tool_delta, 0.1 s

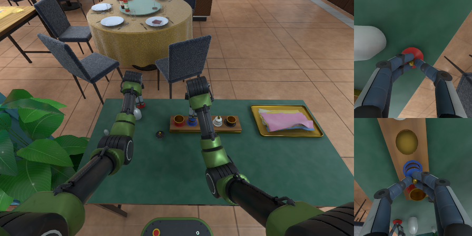R 82 630 512, -1 100 -7, -11 -7 -99, 0, tips 0 -10 145, 12 7 146, -12 9 147. L -222 697 662, 0 100 0, -29 0 96, 1, tips 0 10 145, 12 -7 146, -12 -8 146. Base. Head 0 52. Camera 727, 0 79 61, 100 0 0

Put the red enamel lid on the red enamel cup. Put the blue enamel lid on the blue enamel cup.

R500500504500500500499t500506498i500496498m500493497 L500500500500500500499t500492497i500504498m500506498 B500500500
